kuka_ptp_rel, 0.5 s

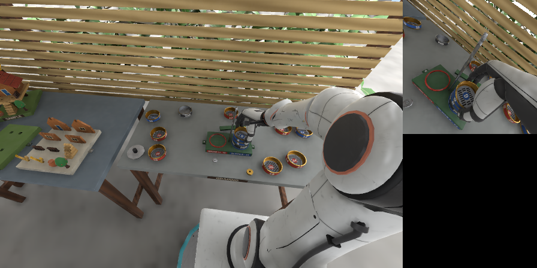R joints 10 3 130 48 28 -76, 557 18 111, -2 10 -99, 97 26 1, 86, tips 21 10 177, 34 117 178, 9 118 178, -14 61 79, -31 59 72. Torso joints 475. Base. Camera 17 166 736, 63 8 -77, 12 -99 0

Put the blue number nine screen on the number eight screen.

PTP_REL {A1 -0.01, A2 -0.26, A3 -0.05, A4 -0.61, A5 0.20, A6 0.56}
GRIP(105.8)
SET_thumb({thumb_x -0.1, thumb_y -11.4, thumb_z -0.1})
SET_index({index_x 0.1, index_y 13.4, index_z -0.1})
SET_middle({middle_x 0.0, middle_y 13.1, middle_z 0.0})
SET_ring({ring_x 0.4, ring_y -3.2, ring_z 4.5})
SET_little({little_x -0.9, little_y -0.1, little_z 3.2})
